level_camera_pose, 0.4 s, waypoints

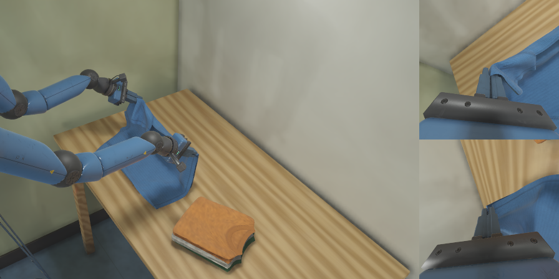R -1 1029 1169, 57 62 54, -54 78 -32, 3. L -230 1027 1473, 76 58 29, -3 48 -88, 6. Base. Camera 2016, 4 64 77, 100 -6 0
R500757542557562554446578468003 L443757618576558529497548412006 B500500500

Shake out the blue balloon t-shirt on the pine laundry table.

R499757541558562553446578468003 L443757617576558529497548412005 B503502502
